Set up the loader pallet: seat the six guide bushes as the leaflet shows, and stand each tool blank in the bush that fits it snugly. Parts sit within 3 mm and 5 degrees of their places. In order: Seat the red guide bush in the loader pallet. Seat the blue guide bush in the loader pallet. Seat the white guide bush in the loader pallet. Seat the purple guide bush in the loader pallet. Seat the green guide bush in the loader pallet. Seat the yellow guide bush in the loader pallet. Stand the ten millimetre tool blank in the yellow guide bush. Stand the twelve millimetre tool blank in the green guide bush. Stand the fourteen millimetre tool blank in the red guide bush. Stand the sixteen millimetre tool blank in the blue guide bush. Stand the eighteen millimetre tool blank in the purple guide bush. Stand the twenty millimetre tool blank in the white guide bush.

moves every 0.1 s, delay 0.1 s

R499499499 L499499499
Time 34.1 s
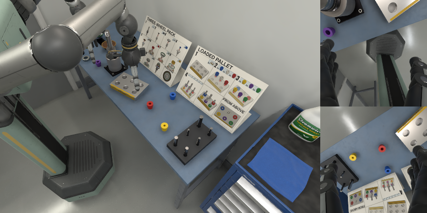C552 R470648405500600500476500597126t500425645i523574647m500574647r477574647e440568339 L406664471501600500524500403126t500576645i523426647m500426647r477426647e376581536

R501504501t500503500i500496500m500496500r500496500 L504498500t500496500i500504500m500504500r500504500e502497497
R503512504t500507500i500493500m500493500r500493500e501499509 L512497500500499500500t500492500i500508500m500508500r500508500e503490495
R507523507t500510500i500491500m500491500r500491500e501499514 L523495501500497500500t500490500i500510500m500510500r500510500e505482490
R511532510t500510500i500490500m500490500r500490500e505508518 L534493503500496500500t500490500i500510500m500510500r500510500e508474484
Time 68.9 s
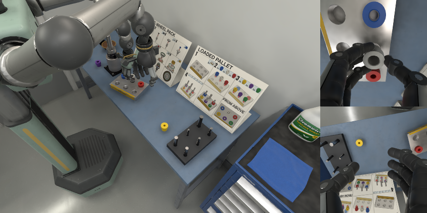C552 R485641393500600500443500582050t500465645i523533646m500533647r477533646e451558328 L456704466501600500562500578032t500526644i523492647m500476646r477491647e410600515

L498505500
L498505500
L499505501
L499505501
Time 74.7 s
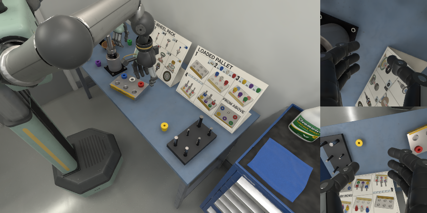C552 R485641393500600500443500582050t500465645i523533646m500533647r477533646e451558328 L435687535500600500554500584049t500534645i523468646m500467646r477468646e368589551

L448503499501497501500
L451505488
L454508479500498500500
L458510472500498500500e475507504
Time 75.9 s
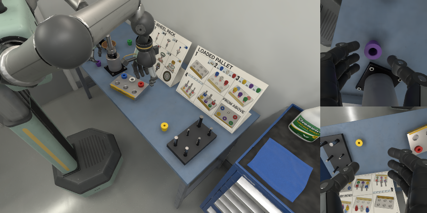C552 R485641394500600500443501582050t500465645i523533646m500533647r477533646e451558329 L392706516500600500548500588049t500534645i523468646m500467646r477467646e342600558

hold
hold
hold
hold
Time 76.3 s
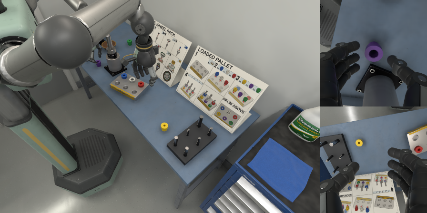C552 R485641394500600500443500582050t500465645i523533646m500533647r477533646e451558329 L391707516500600500548500588049t500534645i523468646m500467646r477467646e343600558

hold
L501499499
hold
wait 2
L499507499
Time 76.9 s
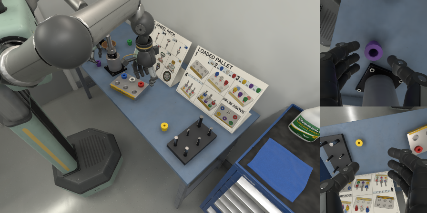C552 R485641393500600500443500582050t500465645i523533646m500533647r477533646e451558329 L392707516500600500548500588049t500534645i523468646m500467646r477467646e343600558

L499515498
L499515499e504511500
L499511499e501511500
L499506500e500507500
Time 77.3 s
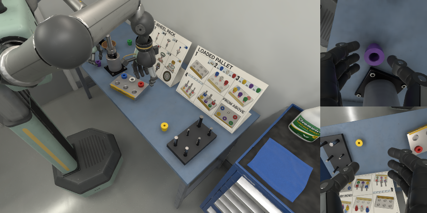C552 R485641393500600500443500582050t500465645i523533646m500533647r477533646e451558329 L392712515500600500548500587049t500534645i523468646m500467646r477467646e345603558

hold
hold
L499499499
hold
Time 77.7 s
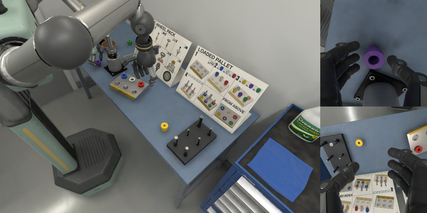C552 R485641393500600500443501582050t500465645i523533646m500533647r477533646e451558329 L392713516500600500548500588049t500534645i523468646m500467646r477467646e344605558

hold
Lt500496500i500503500m500503500r500503500
Lt500495500i500505500m500505500r500505500
Lt500495500m500505500
Lt500495500i500505500m500505500r500504500
Lt500494500i500505500m500505500r500504500
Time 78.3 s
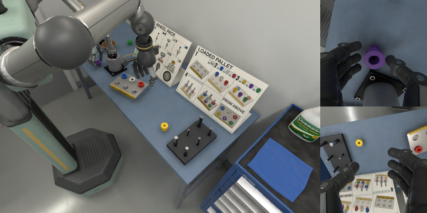C552 R485641394500600500443501582050t500465645i523533646m500533647r477533646e451558329 L392714516500600500548500588041t500530645i523472646m500471647r477471646e344605558

Lt500495500i500505500m500505500r500504500
Lt500494500i500505500m500505500r500504500
Lt500500499i500505500m500500499r500504500
Li500505500m500500499r500504500
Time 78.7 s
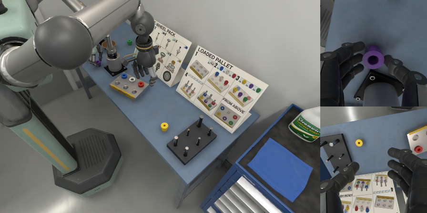C552 R485641393500600500443501582050t500465645i523533646m500533647r477533646e451558329 L392713516500600500548500588034t500526645i523477646m500474647r477476646e344605558

Li500505500r500504500
Li500505500m500500501r500504500
Li500505500r500504500
Lt500501500i500505500r500504500
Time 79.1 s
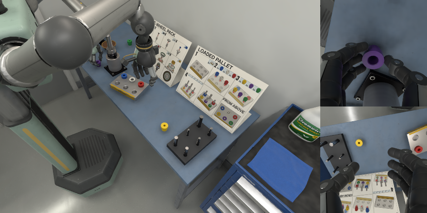C552 R485641394500600500443501582050t500465645i523533646m500533647r477533646e451558329 L392714516500600500548500588036t500527645i523483646m500473647r477480646e344605558

Li500505500m500500499r500504500
Li500505500m500500499r500504500
Li500505500r500504500
Li500505500r500504500
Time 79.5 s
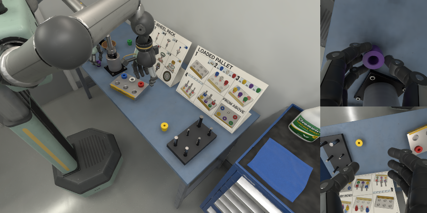C552 R485641393500600500443501582050t500465645i523533646m500533647r477533646e451558329 L392714516500600500548500588036t500527645i523489647m500473647r477485646e344605558

Li500506500r500504500
Lr500504500
Lr500505500
Lt500493499i500504498m500503500r500502499
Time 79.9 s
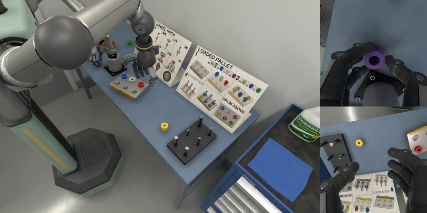C552 R485641393500600500443500582050t500465645i523533646m500533647r477533646e451558329 L392713515500600500548500588038t500528645i523493648m500473646r477489647e344605558

Lt500485496i500507496m500507498r500504497
Lt500482495i500508496m500508498r500506497
Lt500487496i500507497m500504499r500506497
L499494499500499500500i500508496m500506499r500507497
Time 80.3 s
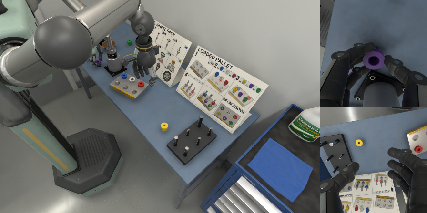C552 R485641394500600500443500582050t500465645i523533646m500533647r477533646e451558329 L392714516500600500548500588032t500526644i523494647m500476646r477489646e344605558

L500486498i500508497
L501480493500498500500r500507498
L503478484501497500500
L506482473501496500500
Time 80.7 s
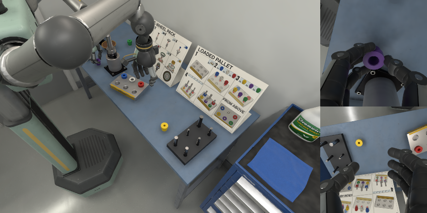C552 R485641394500600500443501582050t500465645i523533646m500533647r477533646e451558329 L392708514500600500547500588032t500526644i523494647m500476646r477489646e344603558

L508490460500494500500
L511496452500492500500e555498487
L512500450500491500500t500487496r500508497e562499480
L516500451500491500500t500485495i500509496m500507498r500509496
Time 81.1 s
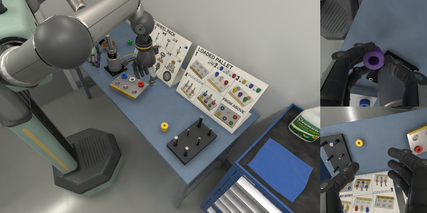C552 R485641394500600500443501582050t500465645i523533646m500533647r477533646e451558329 L396703498500600501538499592032t500526644i523494647m500476646r477490646e362601554

L520496451500490500500t500483494i500510495m500508498r500510496
L526490457500490500500t500482494i500511495m500509498
L531484463499490500500e542485466
L536481468499489500500t500485495i500509496m500507498r500508497e535474468
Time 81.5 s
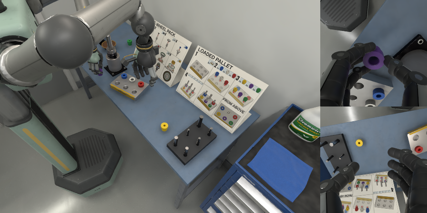C552 R485641393500600500443500582050t500465645i523533646m500533647r477533646e451558329 L405702477500600501525499597032t500525644i523494647m500476646r477490646e387601541

L539480472499490500500t500488496i500507497m500505498r500507497e528477470
L541483475500490499500
L544486476500490499500e523486470
L545494478500491500500m500506499e523486466
